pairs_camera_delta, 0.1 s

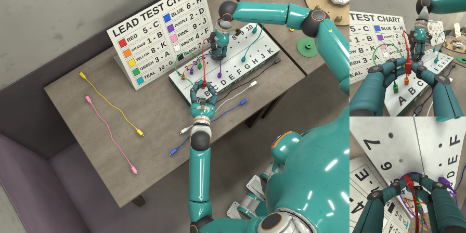R 168 -257 1436, -11 52 85, 34 82 -46, 2, tips 0 -11 144, 12 14 148, -12 3 144. L 111 -117 1294, 10 -87 49, 100 9 -4, 9, tips 0 15 145, 12 -11 146, -12 -11 146. Base. Camera 1351, 0 -32 -95

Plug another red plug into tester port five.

R: position x=+0 y=+0 z=+0 grip=+24 thumb thumb_x=+0 thumb_y=-13 thumb_z=+2 index index_x=+0 index_y=+9 index_z=-1 middle middle_x=+0 middle_y=+17 middle_z=+3 | L: position x=+0 y=+0 z=+1 grip=-9 thumb thumb_x=+0 thumb_y=-9 thumb_z=-3 index index_x=+0 index_y=+7 index_z=-3 middle middle_x=+0 middle_y=+6 middle_z=-2 | base forward=+0 left=+0 turn_left=+0.0
